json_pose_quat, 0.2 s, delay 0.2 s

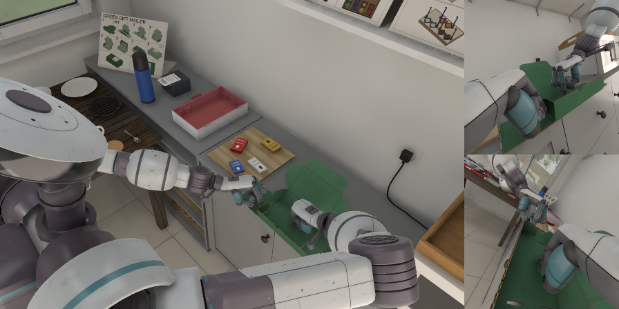R 704 -23 819, 8 31 -95, 19 93 32, 0, tips 30 54 100, 26 60 154, 8 54 93. L 656 113 835, 32 -58 -75, -77 31 -56, 0, tips 29 -54 100, 26 -58 153, 8 -54 93. Base. Camera 6 -515 1958, 46 56 -69, 76 -64 -1
{"right": {"position": [0.704, -0.023, 0.819], "rotation": [0.025, 0.100, 0.982, 0.161], "gripper": 0.000, "thumb": [0.030, 0.054, 0.100], "index": [0.026, 0.060, 0.154], "middle": [0.008, 0.054, 0.093]}, "left": {"position": [0.656, 0.113, 0.835], "rotation": [0.009, 0.471, -0.809, 0.351], "gripper": 0.000, "thumb": [0.029, -0.054, 0.100], "index": [0.026, -0.058, 0.153], "middle": [0.008, -0.054, 0.093]}, "base": [0.000, 0.000, 0.000]}

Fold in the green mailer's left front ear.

{"right": {"position": [0.701, -0.022, 0.803], "rotation": [0.023, 0.098, 0.983, 0.154], "thumb": [0.030, 0.055, 0.100], "index": [0.027, 0.055, 0.152]}, "left": {"position": [0.663, 0.096, 0.829], "rotation": [0.035, 0.349, -0.884, 0.309], "thumb": [0.029, -0.055, 0.099], "index": [0.026, -0.060, 0.153], "middle": [0.009, -0.054, 0.093]}}
